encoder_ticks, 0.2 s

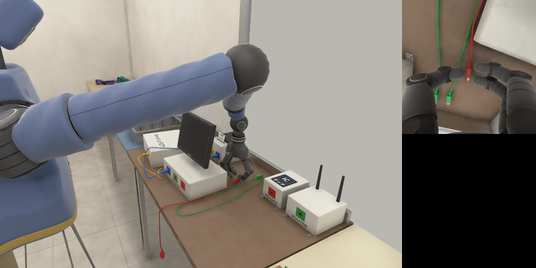R joints 109 23 -125 93 -62 16 53, 832 -124 33, 1 0 -100, -27 96 0, 18, tips 0 -21 159, 15 19 160, -15 20 160. Torso joints 636. Base. Camera 159 -929 658, 48 80 -37, 86 -52 0
3289,2311,624,3105,1346,2225,2647,18,0,-21,159,15,19,160,-15,20,160,636,0,0,2048

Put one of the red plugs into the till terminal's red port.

3282,2304,623,3088,1349,2228,2634,18,0,-21,159,15,20,160,-15,20,160,636,0,0,2048
